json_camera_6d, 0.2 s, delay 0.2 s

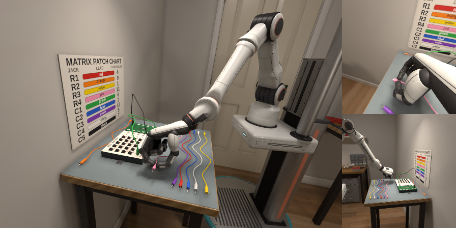R -60 190 552, -25 96 -11, -96 -24 15, 0, tips 25 52 154, 27 77 156, 9 64 89, -14 61 80, -31 60 72. Base. Camera 413, 9 -94 -34
{"arm": {"position": [-0.060, 0.190, 0.552], "rotation": [-0.114, -0.143, -0.983, -0.960, -0.238, 0.145], "gripper": 0.000, "thumb": [0.025, 0.052, 0.154], "index": [0.027, 0.077, 0.156], "middle": [0.009, 0.064, 0.089], "ring": [-0.014, 0.061, 0.080], "little": [-0.031, 0.060, 0.072]}, "base": [0.000, 0.000, 0.000]}

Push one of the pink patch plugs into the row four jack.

{"arm": {"position": [-0.071, 0.131, 0.568], "rotation": [0.174, 0.090, -0.981, -0.878, -0.437, -0.196], "gripper": 0.000, "thumb": [0.027, 0.069, 0.145], "index": [0.030, 0.060, 0.145], "middle": [0.009, 0.065, 0.089], "ring": [-0.015, 0.062, 0.079], "little": [-0.031, 0.060, 0.072]}, "base": [0.000, 0.000, 0.000]}
